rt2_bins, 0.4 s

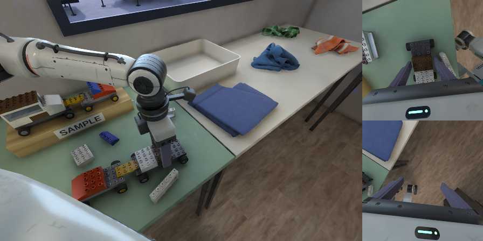R 510 -290 308, 0 0 -100, -4 -100 0, 128. L 361 195 47, 0 0 -100, -63 -78 0, 76. Base. Head 24 46. Camera 143 32 463, 63 28 -73, 40 -92 0

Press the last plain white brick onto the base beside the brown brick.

0 128 128 128 128 128 128 0 128 128 143 128 128 128 105 128 128 128 128 128
